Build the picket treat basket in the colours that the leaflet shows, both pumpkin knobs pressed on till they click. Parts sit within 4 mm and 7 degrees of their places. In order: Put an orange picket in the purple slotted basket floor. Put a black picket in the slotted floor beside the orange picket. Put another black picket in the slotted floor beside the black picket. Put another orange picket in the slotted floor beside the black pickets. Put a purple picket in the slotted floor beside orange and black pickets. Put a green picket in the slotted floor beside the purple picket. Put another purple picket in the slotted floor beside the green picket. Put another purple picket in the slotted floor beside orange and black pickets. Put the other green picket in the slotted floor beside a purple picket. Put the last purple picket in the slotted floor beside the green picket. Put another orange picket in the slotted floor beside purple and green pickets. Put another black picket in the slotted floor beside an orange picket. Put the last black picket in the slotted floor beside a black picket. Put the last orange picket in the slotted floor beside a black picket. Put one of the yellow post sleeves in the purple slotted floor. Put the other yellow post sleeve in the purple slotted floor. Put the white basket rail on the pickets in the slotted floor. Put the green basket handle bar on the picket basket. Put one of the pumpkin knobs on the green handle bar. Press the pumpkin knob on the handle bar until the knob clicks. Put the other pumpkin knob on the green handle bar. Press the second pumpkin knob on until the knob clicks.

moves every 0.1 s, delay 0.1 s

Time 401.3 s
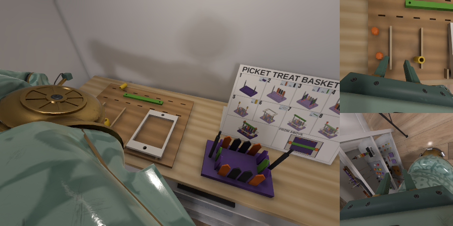C546 R562709183522575562463565434034e558597134 L413614359525590537583500444042e390514288 E554547

L537494489500516500500e502495505
L530500492500513499500
L523506494500510499500
L513510496500506500500
L506510498500503500500
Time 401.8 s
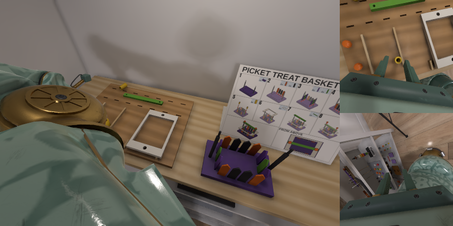C546 R562709183522575562463565434034e558598134 L429614355532590530567500426042e391514292 E554547

L502507500
L500504500
hold
hold
L500500500
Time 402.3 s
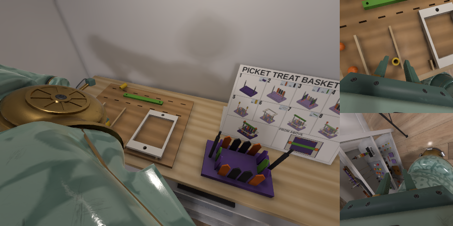C546 R562709183522575562463565434034e558598134 L430617355533590529566500425042e391515294 E554547

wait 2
L500509500
L500518499
L500521499
L500518500
L500511500
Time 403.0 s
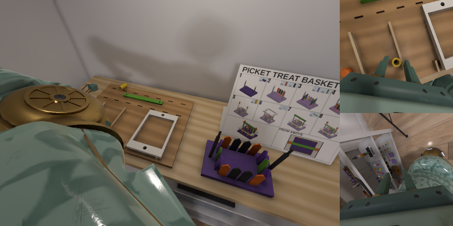C546 R562709183522575562463565434034e558598134 L430625355533590529566500425042e391518299 E554547

hold
hold
hold
L500500500499500500460
L500500500499500500460
L500500500500500500472
